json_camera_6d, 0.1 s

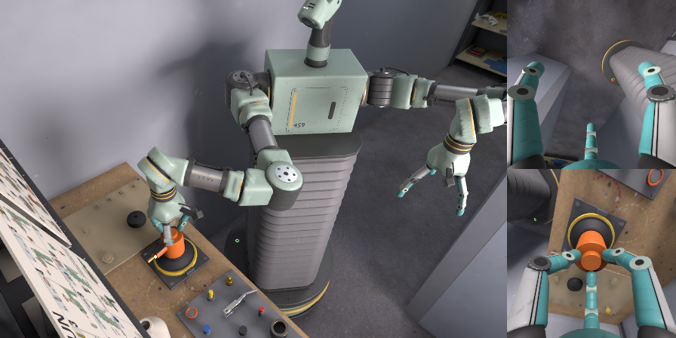R -221 167 969, -5 72 69, -80 38 -46, 37, tips 0 -27 146, 23 13 147, -23 13 146. L 458 56 939, -5 72 70, -99 5 -13, 142, tips 0 82 147, 71 -41 147, -71 -41 147. Base. Camera 929, 5 -72 -69
{"right": {"position": [-0.221, 0.167, 0.969], "rotation": [0.597, 0.576, -0.558, -0.800, 0.383, -0.461], "gripper": 0.037, "thumb": [0.000, -0.027, 0.146], "index": [0.023, 0.013, 0.147], "middle": [-0.023, 0.013, 0.146]}, "left": {"position": [0.458, 0.056, 0.939], "rotation": [0.127, 0.696, -0.707, -0.991, 0.051, -0.127], "gripper": 0.142, "thumb": [0.000, 0.082, 0.147], "index": [0.071, -0.041, 0.147], "middle": [-0.071, -0.041, 0.147]}, "base": [0.000, 0.000, 0.000]}

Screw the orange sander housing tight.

{"right": {"position": [-0.221, 0.167, 0.969], "rotation": [0.956, 0.239, -0.170, -0.288, 0.650, -0.703], "gripper": 0.037, "thumb": [0.000, -0.027, 0.146], "index": [0.023, 0.013, 0.146], "middle": [-0.023, 0.013, 0.146]}, "left": {"position": [0.458, 0.056, 0.939], "rotation": [0.127, 0.695, -0.708, -0.991, 0.051, -0.127], "gripper": 0.142, "thumb": [0.000, 0.082, 0.147], "index": [0.071, -0.041, 0.147], "middle": [-0.071, -0.041, 0.147]}, "base": [0.000, 0.000, 0.000]}
